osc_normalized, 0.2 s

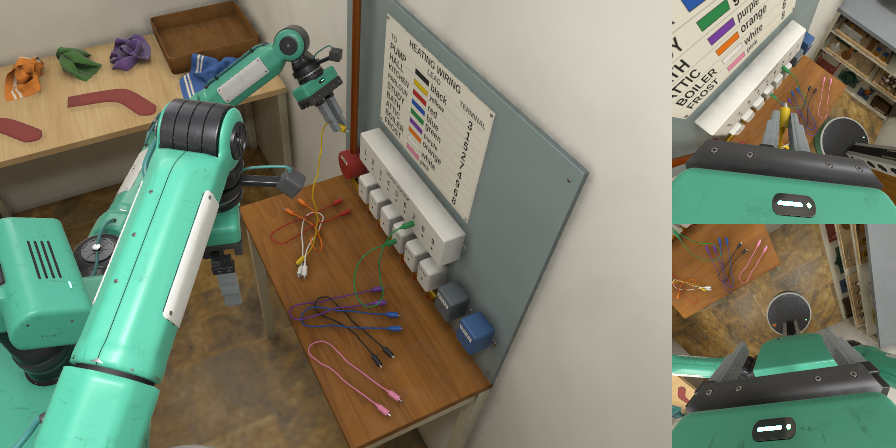R 348 6 1533, 0 0 -100, 0 -100 0, 110. L 582 561 1302, 43 -45 -79, -72 -69 0, 14. Base. Camera 417 -467 2110, 10 66 -74, 99 -16 -1

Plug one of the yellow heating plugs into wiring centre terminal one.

[0.000, 0.000, 0.000, 0.000, 0.000, 0.000, -1.00, 0.002, -0.008, 0.125, 0.000, -0.003, 0.059, 1.00, 0.000, 0.000, 0.000]
